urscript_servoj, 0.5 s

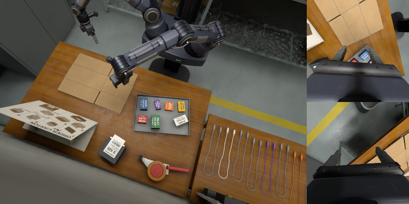R joints 57 31 -19 95 20 48 -56, 233 -569 871, 13 22 -97, 48 84 26, 110. L joints -42 71 -12 37 3 83 98, 532 -180 1038, -7 -12 -99, -87 49 0, 70. Torso joints 563. Base. Camera 879 91 1937, -32 -7 -94, -37 93 6
servoj([0.9883, 0.5385, -0.3320, 1.6530, 0.3428, 0.8437, -0.9824]) # right
rq_move(0) # right
servoj([-0.7310, 1.2428, -0.2063, 0.6425, 0.0529, 1.4551, 1.7045]) # left
rq_move(93) # left
set_torso([0.563])
set_base([0.000, 0.000, 0.0000])

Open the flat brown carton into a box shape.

servoj([0.9841, 0.5376, -0.3331, 1.6539, 0.3406, 0.8435, -0.9776]) # right
servoj([-0.7285, 1.2440, -0.2060, 0.6394, 0.0533, 1.4569, 1.7026]) # left
set_base([-0.043, -0.126, 0.2698])
